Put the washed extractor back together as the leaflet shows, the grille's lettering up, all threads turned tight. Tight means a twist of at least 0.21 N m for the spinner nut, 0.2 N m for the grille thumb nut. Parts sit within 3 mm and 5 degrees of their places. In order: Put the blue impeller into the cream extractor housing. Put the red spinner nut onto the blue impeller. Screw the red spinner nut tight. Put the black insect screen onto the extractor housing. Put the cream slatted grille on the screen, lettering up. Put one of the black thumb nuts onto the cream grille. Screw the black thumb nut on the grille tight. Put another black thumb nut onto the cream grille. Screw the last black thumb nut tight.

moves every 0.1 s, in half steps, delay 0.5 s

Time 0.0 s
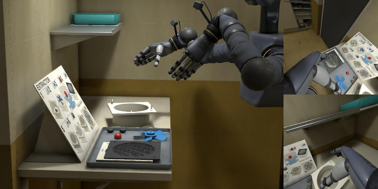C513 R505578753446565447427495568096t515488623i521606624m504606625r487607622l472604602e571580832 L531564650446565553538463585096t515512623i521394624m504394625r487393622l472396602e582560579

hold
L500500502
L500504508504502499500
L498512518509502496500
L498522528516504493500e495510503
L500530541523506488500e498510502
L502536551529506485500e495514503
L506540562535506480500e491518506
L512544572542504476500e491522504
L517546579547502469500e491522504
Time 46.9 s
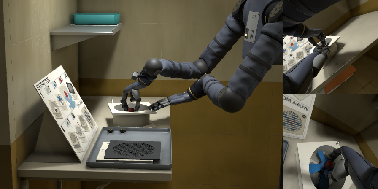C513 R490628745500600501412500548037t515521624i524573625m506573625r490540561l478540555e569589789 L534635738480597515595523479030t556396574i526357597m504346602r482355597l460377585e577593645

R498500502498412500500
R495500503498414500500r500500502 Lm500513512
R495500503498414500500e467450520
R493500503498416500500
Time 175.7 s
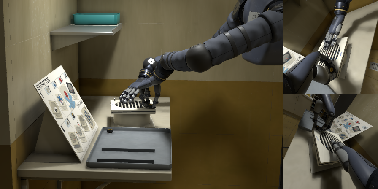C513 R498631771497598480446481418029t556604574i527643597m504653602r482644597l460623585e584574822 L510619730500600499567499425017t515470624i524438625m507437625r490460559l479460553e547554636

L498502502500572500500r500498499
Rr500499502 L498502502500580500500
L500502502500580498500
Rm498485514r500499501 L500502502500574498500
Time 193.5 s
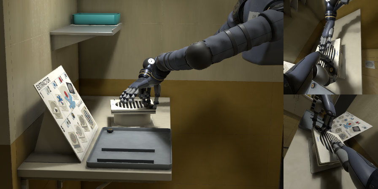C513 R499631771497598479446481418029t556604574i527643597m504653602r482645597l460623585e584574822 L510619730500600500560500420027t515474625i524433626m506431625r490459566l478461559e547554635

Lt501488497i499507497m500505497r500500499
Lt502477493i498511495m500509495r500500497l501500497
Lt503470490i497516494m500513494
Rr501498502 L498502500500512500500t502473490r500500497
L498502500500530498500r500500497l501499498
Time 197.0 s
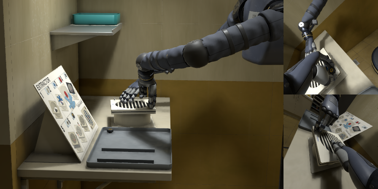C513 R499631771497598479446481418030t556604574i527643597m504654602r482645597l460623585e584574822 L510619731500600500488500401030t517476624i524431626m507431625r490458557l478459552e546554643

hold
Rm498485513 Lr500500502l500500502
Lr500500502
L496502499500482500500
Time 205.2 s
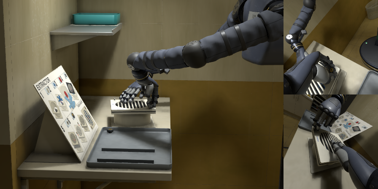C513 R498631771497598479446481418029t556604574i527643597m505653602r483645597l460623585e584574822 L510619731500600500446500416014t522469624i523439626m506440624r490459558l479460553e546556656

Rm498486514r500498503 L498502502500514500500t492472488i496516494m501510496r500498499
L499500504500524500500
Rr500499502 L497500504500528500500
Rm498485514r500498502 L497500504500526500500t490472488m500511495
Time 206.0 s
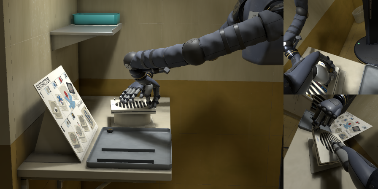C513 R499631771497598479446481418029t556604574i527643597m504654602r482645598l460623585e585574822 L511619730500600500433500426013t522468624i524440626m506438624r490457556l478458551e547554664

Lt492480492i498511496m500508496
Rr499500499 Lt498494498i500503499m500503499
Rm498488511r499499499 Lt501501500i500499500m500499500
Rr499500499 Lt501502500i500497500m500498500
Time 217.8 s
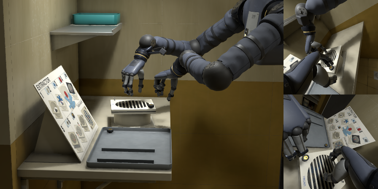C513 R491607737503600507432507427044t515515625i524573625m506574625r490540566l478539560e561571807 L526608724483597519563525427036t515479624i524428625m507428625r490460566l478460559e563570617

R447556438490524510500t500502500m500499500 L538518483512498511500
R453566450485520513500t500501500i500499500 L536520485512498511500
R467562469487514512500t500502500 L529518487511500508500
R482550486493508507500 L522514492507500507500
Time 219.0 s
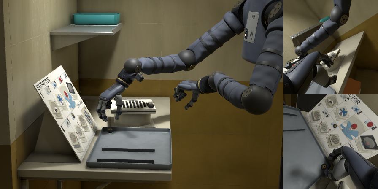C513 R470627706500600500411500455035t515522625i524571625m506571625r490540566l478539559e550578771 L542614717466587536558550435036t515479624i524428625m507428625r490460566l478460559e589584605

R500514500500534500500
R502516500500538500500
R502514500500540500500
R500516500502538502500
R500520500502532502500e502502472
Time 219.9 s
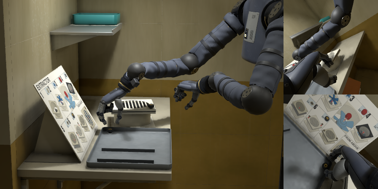C513 R470631706500600499400500492035t515522625i524572625m506571625r490540566l478539559e553582763 L542614717466587536558549435036t515479624i524428625m507428625r490460566l478460559e589584605

R502516502
Rm501504501
Rm501505502
Rm501506502
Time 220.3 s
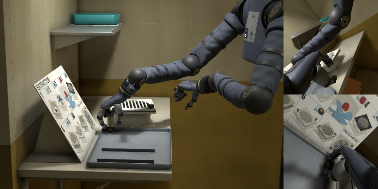C513 R470637706500600500400500506034t515522625i524572625m506570625r490540566l478539559e554582760 L542614717466587536558549435036t515479624i524428625m507428625r490460566l478460559e589584605

Rt500505500i500496500m500500502
Rt500506500i500495500m500498501
Ri500495500m500497501
Rt500505500i500495500m500496501
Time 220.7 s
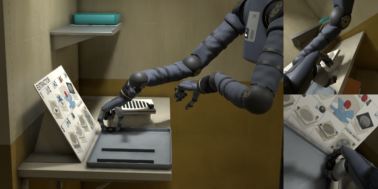C513 R470638706498600500400498506033t515522625i524572625m506568624r490540566l478539559e554583760 L543614717466587536558550435036t515479624i524428625m507428625r490460566l478460559e589584605

Rt500505500i500495500
Ri500495500m500496500
Rt499499500i500495500m500500499
Rt500506498i499497499m500496498
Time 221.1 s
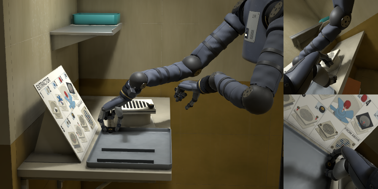C513 R469638706498600500400498506026t515526625i524568625m506566625r490540566l478539559e554583760 L543614717466587536558550435036t515479624i524428625m507428625r490460566l478460559e589584605

Rt501514496i499495498m500494498r500500498l500500497
Rt502520494i499494498m500492498r500500497l501500497
Rt502518495i499493498r500500497
Rt502516495r500500497l501501498
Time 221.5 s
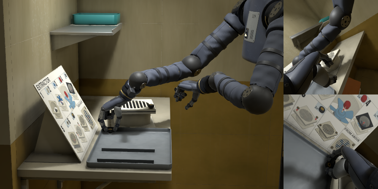C513 R469638706498600500400498506020t515529625i524563626m506565626r490540566l478539559e554583760 L543614717466587536558550435036t515479624i524428625m507428625r490460566l478460559e589584605

Ri499492497m500491497r500500497l501501498
Rl500500498
Rr500500497l500500498
R502508500
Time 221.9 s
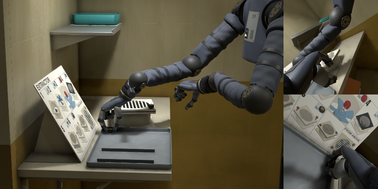C513 R469638706498600500400498506017t515532624i524563625m506565625r490540563l479539557e554583760 L543614717466587536558549435036t515479624i524428625m507428625r490460566l478460559e589584605

R502488500r500501497l500501498
R504460503501496496500
R506428511500480498500t502513496i498494498l500501498
R514412521500464498500t501510497i498495499m499493498r500501499
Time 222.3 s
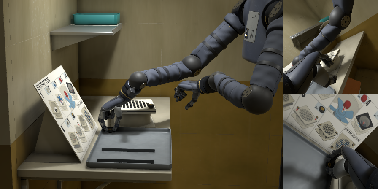C513 R469638706498600500400498506017t515532624i524562625m507565625r490540561l479540555e554583760 L543614717466587536558549435036t515479624i524428625m507428625r490460566l478460559e589584605

R517418536500450498500t501511497l500501499e491480586
R513432547498444500500t501514496i499493498m499492497r499501499
R507450558498442500500t501515495r499501499
R504460562500442498500t501516495i499492498m500491497
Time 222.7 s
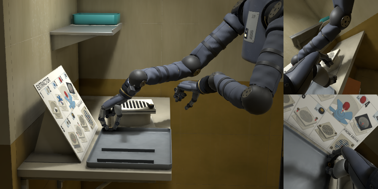C513 R470632707499600501400499503017t515532624i524562625m507564625r490541558l479541552e554582764 L542614717467587536558549435036t515479624i524428625m507428625r490460566l478460559e589584605

R500470569500442498500r500502499
R499478575498440500500
R496486583498442500500
R495490587498442500500
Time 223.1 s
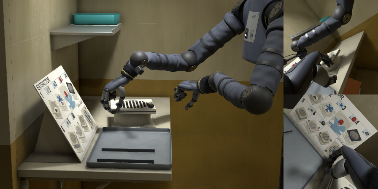C513 R473616715499600500405499468017t516531624i523562625m506564625r490541557l478542551e552578782 L542614717466587536558549435036t515479624i524428625m507428625r490460566l478460559e589584605

R494492591500442500500
R494494593500442500500
R495498597500444498500
R495502597500446498500
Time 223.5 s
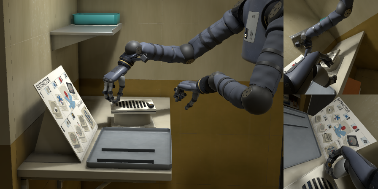C513 R473611730499600500428500431017t516531624i524562626m506564626r490543556l478542551e553571795 L542614717466587536558550435036t515479624i524428625m507428625r490460566l478460559e589584605

R497502577500456500500
R498504553500468500500
R501502527500482500500t501513496i499493498m500493497
R500500508t500511497i499495498m500494497
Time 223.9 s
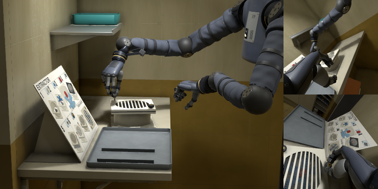C513 R471609749500600500462500407017t516531624i524562626m506564626r490543556l478542551e551564800 L542614717466587536558549435036t515479624i524428625m507428625r490460566l478460559e589584605

hold
hold
R500502500t501511497
R500506500
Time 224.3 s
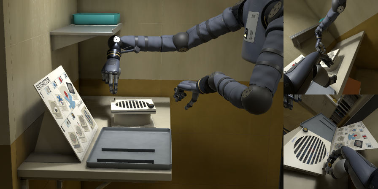C513 R470610764500600499490499400017t516531624i524562626m506564626r490543556l478542551e546559798 L542614717466587536558549435036t515479624i524428625m507428625r490460566l478460559e589584605

R502510500 L500500500
R502510500
R502510500
R502512500
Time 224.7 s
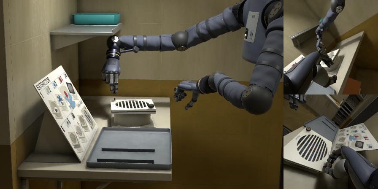C513 R470610765500600499492499400017t515531624i523562625m506564625r490543556l478542551e546559798 L542614717466587536558549435036t515479624i524428625m507428625r490460566l478460559e589584605

R500512500
R500510500
R500510500
R500512500
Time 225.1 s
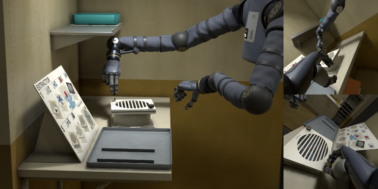C513 R471612765500600500491500400017t516531624i523562625m506564625r490543556l478542551e546560797 L542614717466587536558549435036t515479624i524428625m507428625r490460566l478460559e589584605

R500512500
R500510500
R500510500
R500512500
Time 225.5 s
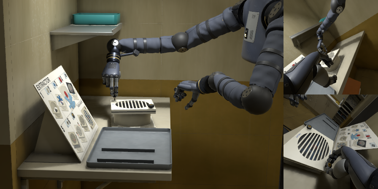C513 R471614765500600500491500400017t516531624i523562625m506564625r490543556l478542551e546561796 L542614717466587536558549435036t515479624i524428625m507428625r490460566l478460559e589584605

hold
R500500500t500514496i499494498
Rt501515495m499493498
hold
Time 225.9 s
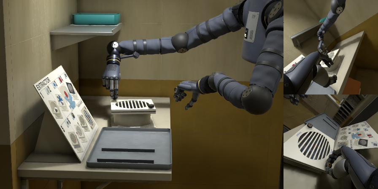C513 R471617765500600499491500400017t516531624i523562625m506564625r490543556l478542551e546561796 L542614717466587536558549435036t515479624i524428625m507428625r490460566l478460559e589584605

hold
Rm500493498
hold
Rt500513496m500494498
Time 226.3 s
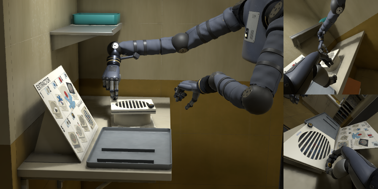C513 R471617765500600500491500400017t516530624i523562625m506563625r490543556l478542551e546561796 L542614717466587536558549435036t515479624i524428625m507428625r490460566l478460559e589584605

Rt500512497i500495499 Lt508496501i501493501m500498500
Lt532481497i502476499m500485502r500502509l500500502
Lt549461483i502452489m500456500r498488538l499498522
Lt544444466i502444478m498435488r494442553l490470543
Lt515438456i501458477m498444481r492399524l484433534
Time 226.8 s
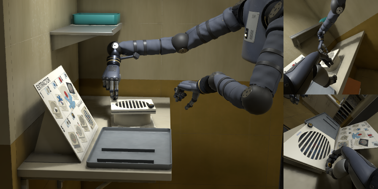C513 R471617765500600499491499400017t516531624i523562625m506563625r490543556l478542551e546561796 L542614717466587536558549435036t515479624i524428625m507428625r490460566l478460559e589584605

Lt491451463i500479485m498461475r495412497l483421504
Lt486473480i500491492m499484486r498453481l487445484
Lt491490493i500493493m500491492l497477484
Rm500495499 Lt495498500m500497497r500493493l500494494
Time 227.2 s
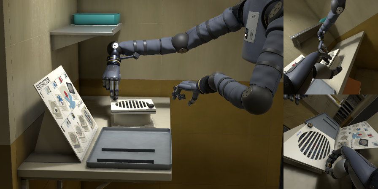C513 R471617765500600499491499400017t516530624i524562625m506563625r490543556l478542551e546561796 L542614717466587536558549435045t564444610i526382617m506386627r488448605l478458583e589584605

L484496509499496496500t497499500r500494494
L461490523496490491500m500499498l500499499
L435488538493486486500m500498498
L418494551492482480500
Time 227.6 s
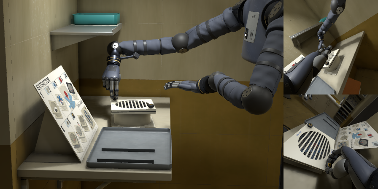C513 R471617765500600499491499400017t516530624i524562625m506563625r490543556l478542551e546561796 L542614717466587536558549435029t558397574i527359600m505348603r483361603l460379588e589584605

L411508556489482475500m500497497
Rt501514496 L413526556487484473500m500498497e424480593
Rt501515496i498494498m500493498 L426544553487486473500e440478588
Rt501517494i498493497m500493497 L440556545489490473500
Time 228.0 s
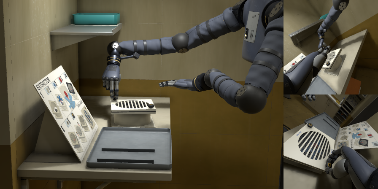C513 R471617765500600500491500400017t515530624i524562625m506563625r490543556l478542551e546561796 L535612721470590532565544438029t555396575i527356596m505348604r483355598l460378585e581584612

L459554531492494480500m500499498
L478546516496496491500
L493540505498498498500
L500538500
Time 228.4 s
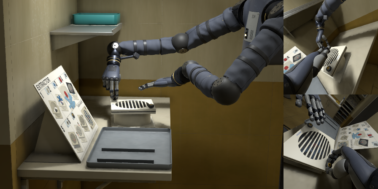C513 R471617765500600499491499400017t516531624i524562625m506564625r490543556l478542551e546561796 L517618733485597521579524444029t555396575i527356596m505347603r483355598l460378585e566581631

Rt500515495i499493498m500493498 L500530500
Rt500511497i499495499m500495499 L500528498
L500524498m500504504
Lm500501501r499502503
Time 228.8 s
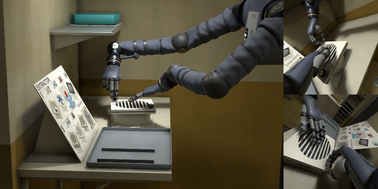C513 R471617765500600499491499400017t516531624i523562625m506564625r490543556l478542551e546561796 L512628737494598516583514446029t555396575i527356596m505349605r483355598l460378585e563581640

Lm500504504r499503504
Lm500502501
Lm500505504r499502502
R498502500500518500500 Lm500502500r499502502
